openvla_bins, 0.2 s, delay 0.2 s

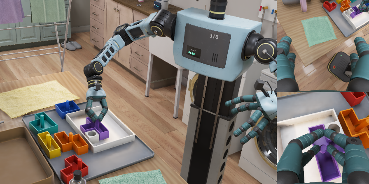R -172 109 1448, 13 94 -30, -96 3 -29, 0, tips 19 -4 130, 19 9 131, -19 15 131, -19 -13 131. L 289 85 1001, -78 49 39, 3 -59 81, 112, tips 19 66 131, 19 -66 131, -19 -66 131, -19 66 131. Base. Camera 1719, 6 -89 -45

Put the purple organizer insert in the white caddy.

128 128 128 128 128 128 0 128 128 128 128 128 128 128 128 128 128 128 128 128 128 128 128 128 128 255 128 128 128 128 128 128 128 128 128 128 128 128 128 128 128
